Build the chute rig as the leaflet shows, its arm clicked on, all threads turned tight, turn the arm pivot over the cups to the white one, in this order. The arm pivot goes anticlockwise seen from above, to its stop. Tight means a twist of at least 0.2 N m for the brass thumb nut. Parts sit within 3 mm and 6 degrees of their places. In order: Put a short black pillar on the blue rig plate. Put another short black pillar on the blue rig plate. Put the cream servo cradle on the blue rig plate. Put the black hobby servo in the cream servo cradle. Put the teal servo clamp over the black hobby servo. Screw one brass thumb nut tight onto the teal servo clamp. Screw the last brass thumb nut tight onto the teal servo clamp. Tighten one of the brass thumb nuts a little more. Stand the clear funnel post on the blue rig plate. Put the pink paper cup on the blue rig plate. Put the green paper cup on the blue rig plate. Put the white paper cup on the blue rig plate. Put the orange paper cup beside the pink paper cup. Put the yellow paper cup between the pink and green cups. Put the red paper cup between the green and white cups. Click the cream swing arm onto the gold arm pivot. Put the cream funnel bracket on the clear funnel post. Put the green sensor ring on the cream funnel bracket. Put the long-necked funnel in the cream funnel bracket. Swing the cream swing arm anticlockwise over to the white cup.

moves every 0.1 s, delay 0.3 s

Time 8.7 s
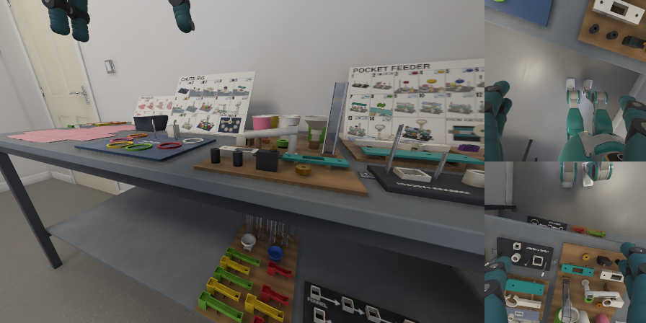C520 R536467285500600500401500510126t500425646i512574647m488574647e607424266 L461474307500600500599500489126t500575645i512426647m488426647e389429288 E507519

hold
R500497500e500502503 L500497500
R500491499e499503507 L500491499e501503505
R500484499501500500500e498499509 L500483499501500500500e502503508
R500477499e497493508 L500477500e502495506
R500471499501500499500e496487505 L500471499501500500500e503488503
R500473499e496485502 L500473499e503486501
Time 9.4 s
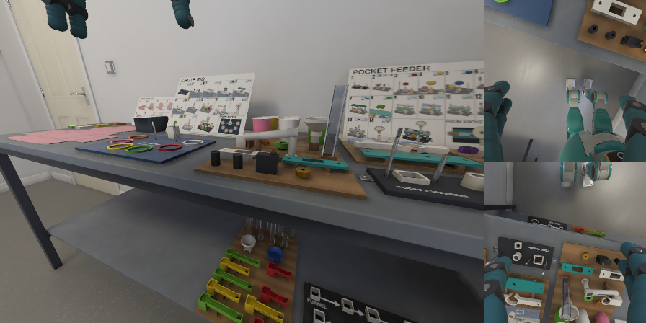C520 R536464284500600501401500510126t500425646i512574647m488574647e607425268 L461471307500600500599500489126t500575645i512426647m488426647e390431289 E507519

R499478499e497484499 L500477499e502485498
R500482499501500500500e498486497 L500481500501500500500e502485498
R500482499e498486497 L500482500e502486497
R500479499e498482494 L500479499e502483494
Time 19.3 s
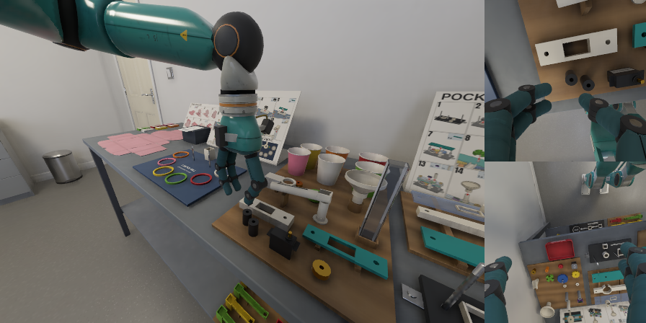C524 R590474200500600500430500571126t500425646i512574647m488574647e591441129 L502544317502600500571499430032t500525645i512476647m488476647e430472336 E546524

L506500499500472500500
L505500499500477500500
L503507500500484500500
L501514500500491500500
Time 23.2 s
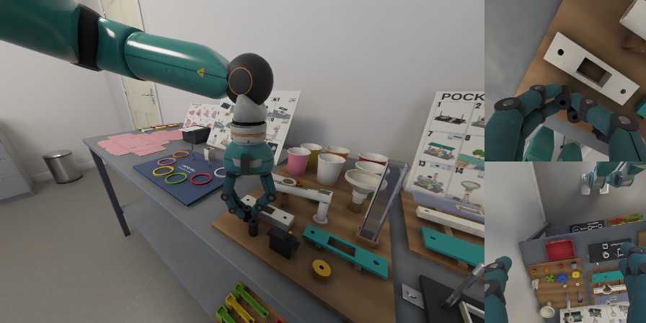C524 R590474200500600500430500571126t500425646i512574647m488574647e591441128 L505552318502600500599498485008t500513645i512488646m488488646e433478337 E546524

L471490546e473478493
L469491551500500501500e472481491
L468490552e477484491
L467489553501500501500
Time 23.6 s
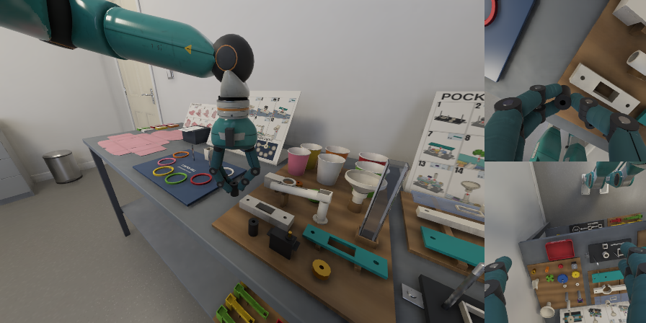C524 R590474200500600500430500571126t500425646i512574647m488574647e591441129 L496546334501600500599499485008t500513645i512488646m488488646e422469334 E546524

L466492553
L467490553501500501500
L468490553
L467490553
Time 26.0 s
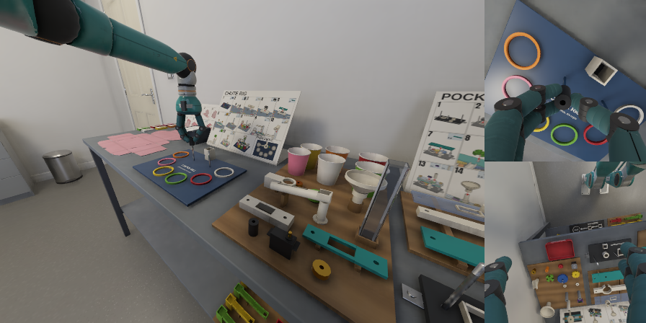C524 R590474200500600500430500571126t500425646i512574647m488574647e591441128 L456541399499600499599501485008t500513645i512488646m488488646e421470334 E546524

L500506500
L500506500
L500506500
L500505500
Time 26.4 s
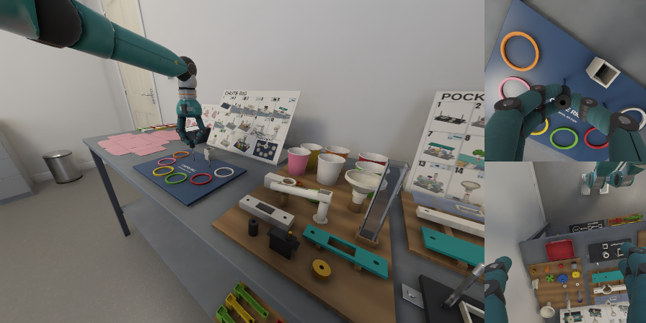C524 R590474200500600500430500571126t500425646i512574647m488574647e591441128 L456543399499600499599501485008t500513645i512488646m488488646e422471334 E546524

L500505500
L500505500
L500506500
L500506500
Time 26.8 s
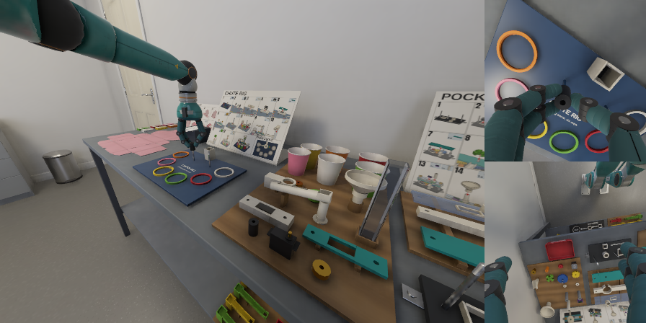C524 R590474200500600500430500571126t500425646i512574647m488574647e591441128 L456546399499600499599501485008t500513645i512488646m488488646e422473334 E546524

L500506500
L500506500
L500506500
L500505500
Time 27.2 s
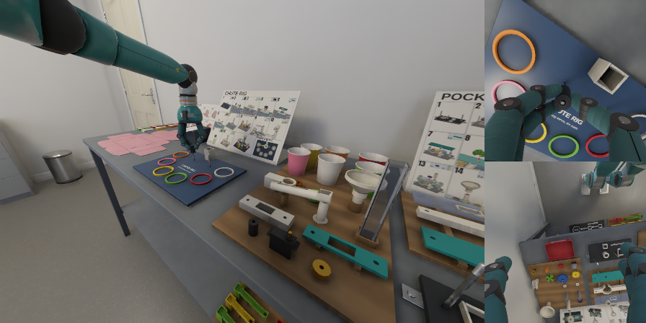C524 R590474200500600500430500571126t500425646i512574647m488574647e591441128 L457548399499600499599501485008t500513645i512488646m488488646e422474334 E546524

L500505500
L500505500
L500505500
L500506500
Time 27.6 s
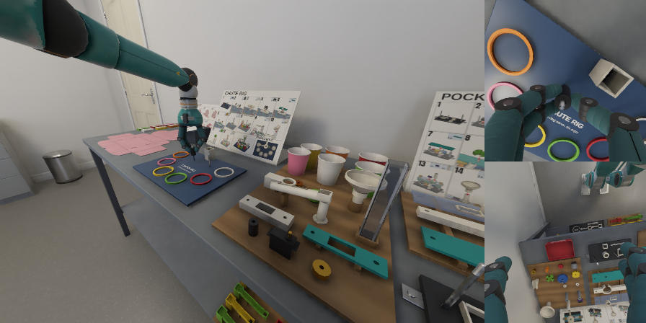C524 R590474199500600500430500571126t500425646i512574647m488574647e591441128 L457551399499600499599501485008t500513645i512488646m488488646e423475335 E546524

L500506500
L500506500
L500505500
L500505500
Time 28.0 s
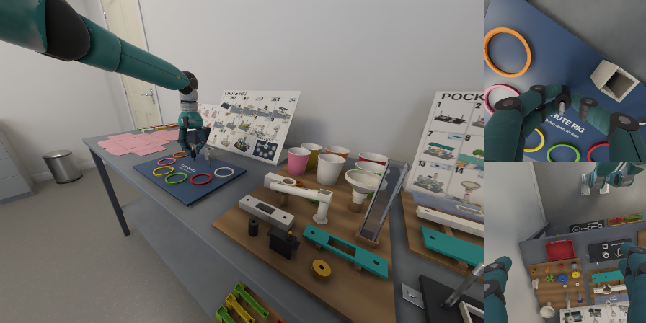C524 R590474200500600500430500571126t500425646i512574647m488574647e591441128 L457553399499600499599501485008t500513645i512488646m488488646e423476335 E546524

L500506500
L500506500
hold
hold
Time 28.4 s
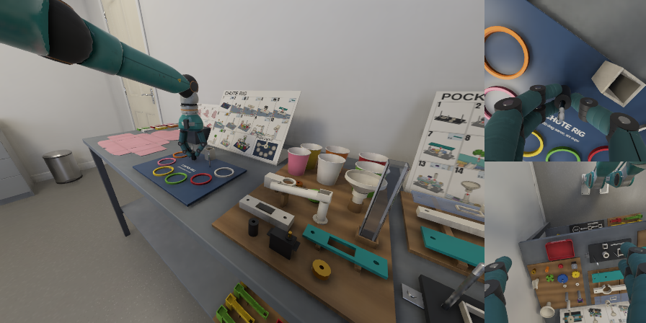C524 R590474200500600500430500571126t500425646i512574647m488574647e591441128 L457556399499600499599501485008t500513645i512488646m488488646e424478335 E546524

hold
L500499500t500494498i500505498m500505498
L500498500t500499500i500501500m500501500
Lt500502500i500498500m500498500
Lt500503500i500497500m500497500
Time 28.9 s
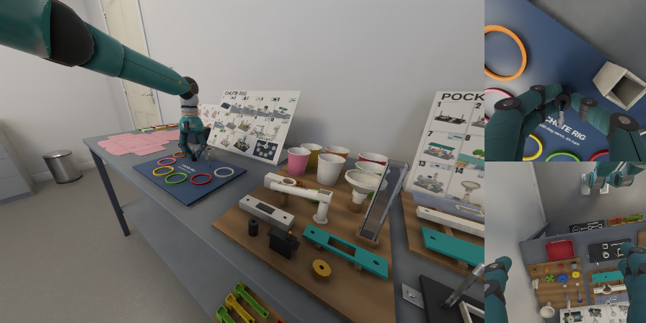C524 R590474200500600500430500571126t500425646i512574647m488574647e591441128 L457556399499600499599501485008t500513645i512488646m488487646e424478335 E546524

Lt500504500i500496500m500496500
L500498500t500508500i500491500m500492500
L500488500t500509500i500490500m500490500
L501476499m500493500
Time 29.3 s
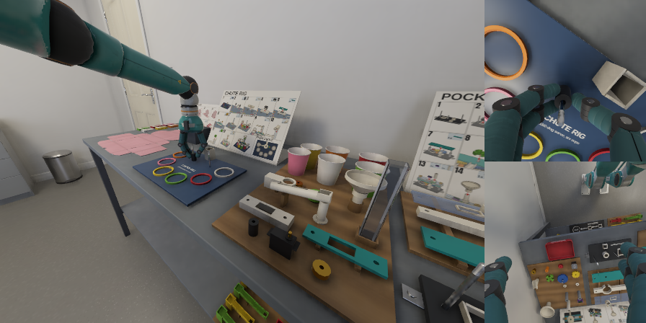C524 R590474200500600500430500571126t500425646i512574647m488574647e591441128 L457556399499600499599501485015t500516645i512485647m488485647e424478335 E546524

L502468490500499500500i500496500
L504466478500497500500
L506476464500495500500e473471489
L508490452499493500500
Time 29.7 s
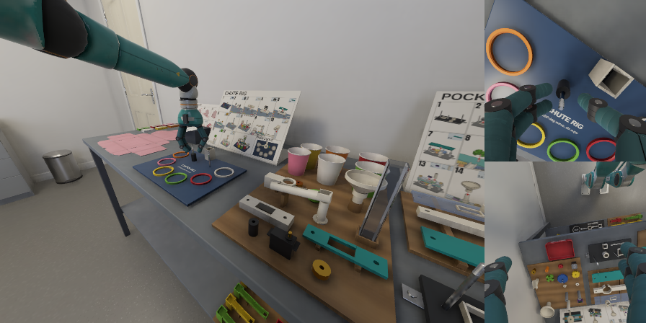C524 R590474200500600500430500571126t500425646i512574647m488574647e591441128 L457547397499600499599501485032t500525645i512476647m488476647e420472334 E546524

L512498446499492500500
L517501444499492499500
L523500445499492499500
L528500447499491499500
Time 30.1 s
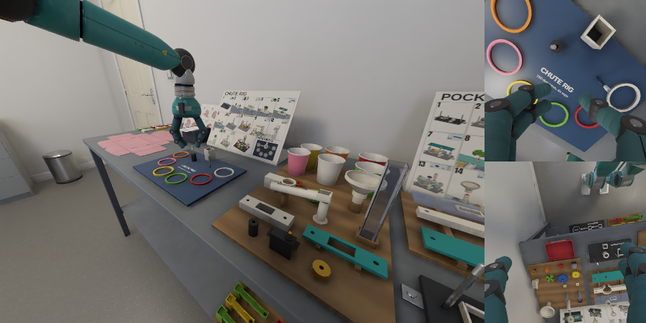C524 R590474200500600500430500571126t500425646i512574647m488574647e591441129 L460540378498600500600502495032t500525645i512476647m488476647e409461328 E546524

L534501450500491499500
L537501453500491499500
L539500454499491499500
L539500455499491499500e522511512
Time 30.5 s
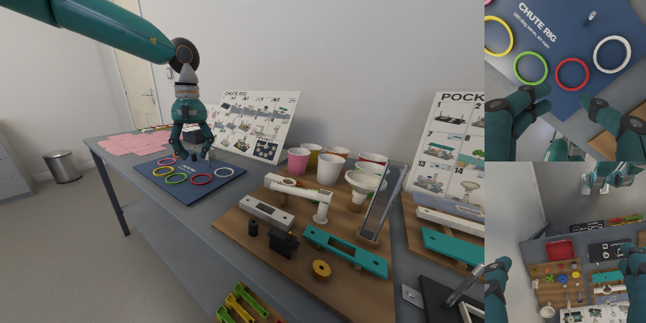C524 R590474200500600500430500571126t500425646i512574647m488574647e591441129 L472540354499600500600501508032t500525645i512476647m488476647e407459327 E546524

L539500455500491499500
L539500455500492499500
L538501455499492499500
L537501457500491499500
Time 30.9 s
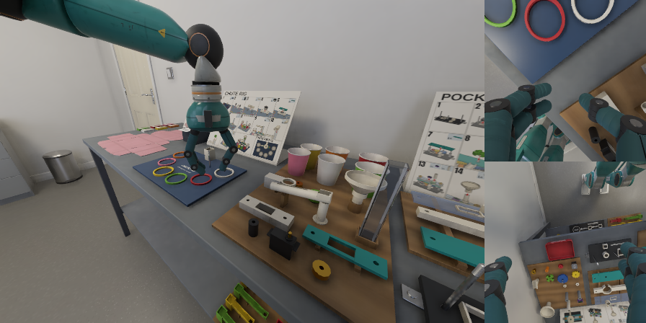C524 R590474199500600500430500571126t500425646i512574647m488574647e591441128 L489540334500600500598500521032t500525645i512476647m488476647e416464332 E546524

L531504463500492500500
L524508471500495500500e533514506
L515515483500497499500
L507518493
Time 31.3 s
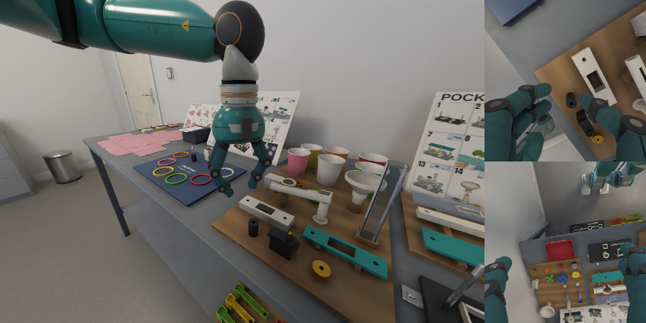C524 R590475199500600500430500571126t500425646i512574647m488574647e591441128 L504542315500600500594500533032t500525645i512476647m488476647e433473337 E546524

L501512498
hold
hold
hold
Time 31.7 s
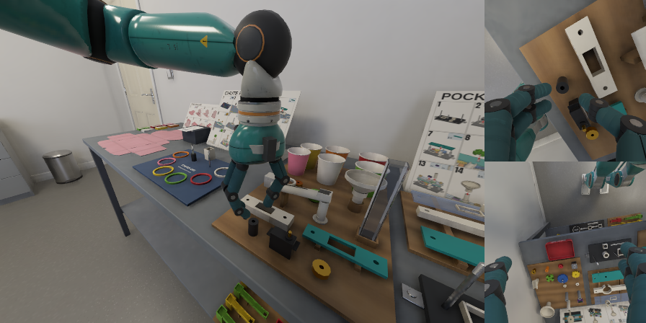C524 R590474200500600500430500571126t500425646i512574647m488574647e591441128 L508547310501600500593499535032t500525645i512476647m488476647e439478337 E546524

L501510500
L501520501
L500522501
L500518500
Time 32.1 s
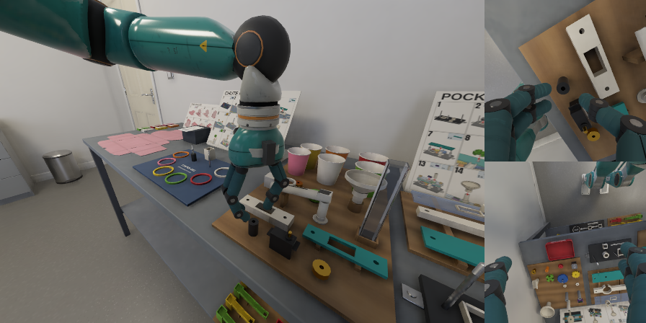C524 R590474199500600500430500571126t500425646i512574647m488574647e591441128 L509549310501600500594499535032t500525645i512476647m488476647e439479337 E546524

L500511499500500500500
hold
hold
hold
